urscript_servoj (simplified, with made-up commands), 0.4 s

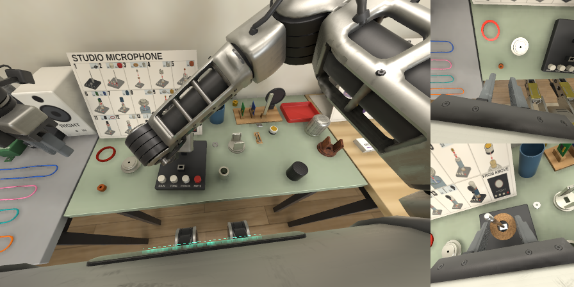R joints 102 -11 -117 105 -119 80 -50, 392 76 106, 61 -6 -79, -11 -99 -1, 52. L joints 54 81 -45 125 91 -101 27, 331 340 191, 0 0 -100, -26 -97 0, 28. Torso joints 374. Base. Head -6 55. Camera 112 -8 476, 57 -6 -82, -11 -99 0
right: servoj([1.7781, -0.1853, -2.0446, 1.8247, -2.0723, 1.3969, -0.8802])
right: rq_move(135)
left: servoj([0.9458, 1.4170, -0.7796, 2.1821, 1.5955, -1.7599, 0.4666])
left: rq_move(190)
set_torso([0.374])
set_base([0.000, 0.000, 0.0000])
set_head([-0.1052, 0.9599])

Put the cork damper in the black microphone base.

right: servoj([1.7583, -0.1958, -2.0652, 1.8149, -2.0907, 1.3896, -0.8666])
right: rq_move(158)
